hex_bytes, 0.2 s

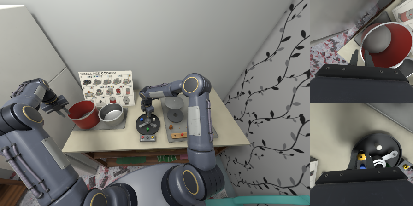R -53 652 477, 0 100 0, 58 0 -82, 24. L -573 539 398, 0 100 -1, 67 0 74, 18. Base. Head -14 47. Camera 1504, 0 74 68, 100 0 0

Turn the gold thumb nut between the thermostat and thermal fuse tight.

7FC7FE8008008009C0D62800800800800800800D52800800800800800
